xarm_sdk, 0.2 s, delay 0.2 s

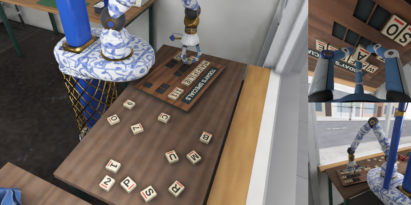R 360 209 66, 5 -11 -99, 23 97 -9, 41, tips 0 -26 145, 27 13 146, -27 13 146. Base. Camera 658 -837 777, -31 65 -69, 90 43 0
arm.set_servo_cartesian([360.2, 208.8, 66.2, -174.7, 4.5, 166.8])
arm.set_gripper_position(246)
arm.move_thumb(0.0, -25.7, 144.8)
arm.move_index(27.2, 12.9, 145.9)
arm.move_middle(-27.0, 12.9, 145.7)
base.move(0.0, 0.0, 0.0)

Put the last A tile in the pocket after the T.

arm.set_servo_cartesian([358.6, 246.3, 63.6, -174.8, 4.9, 168.3])
arm.set_gripper_position(158)
arm.move_thumb(0.0, -25.9, 144.7)
arm.move_index(21.5, 12.0, 144.2)
arm.move_middle(-21.8, 12.1, 144.1)
base.move(-0.1, -0.1, 0.0)
